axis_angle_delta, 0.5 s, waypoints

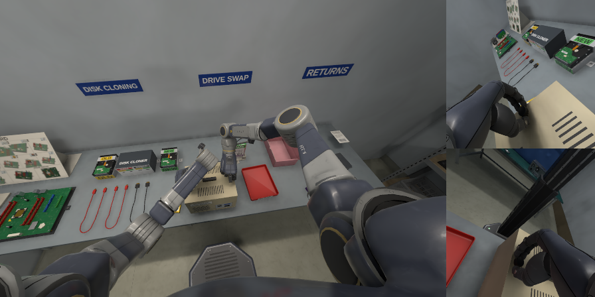R 450 -117 997, -1 0 -100, -99 16 1, 17, tips 14 30 124, 24 61 126, 7 63 125, -10 43 56, -22 42 51. L 453 104 996, 0 0 -100, -11 -99 0, 17, tips 15 -32 124, 24 -64 125, 6 -63 125, -10 -43 56, -22 -42 51. Base. Head -10 52. Camera 109 -13 1676, 60 -11 -79, -17 -98 0

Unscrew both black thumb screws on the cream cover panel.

right position: 0.0 0.2 -0.1; rotation: 0.28 -0.02 -0.96 0.5; gripper: 2.5; thumb: 0.1 -0.3 0.0; index: 0.0 0.6 0.0; middle: 0.0 0.3 0.0; ring: 0.0 -0.2 0.7; little: 0.1 -0.2 0.6
left position: 0.0 0.0 0.0; rotation: 0.16 0.70 -0.69 0.3; gripper: 2.1; thumb: 0.0 0.2 0.0; index: 0.0 -0.2 0.0; middle: 0.0 -0.2 0.0; ring: 0.0 0.0 0.0; little: 0.0 0.0 0.0
